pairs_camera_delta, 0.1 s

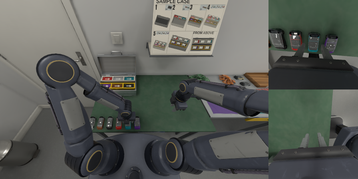R 262 122 600, 0 62 79, 0 79 -62, 30. L -48 233 655, 0 62 79, 100 -1 1, 56. Base. Head 0 52. Camera 706, 0 -61 -79

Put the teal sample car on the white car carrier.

R: position x=+0 y=+0 z=+0 | L: position x=+0 y=+5 z=+7 rotation rx=+0.0 ry=+0.7 rz=+0.1 | base forward=+0 left=+0 turn_left=+0.0
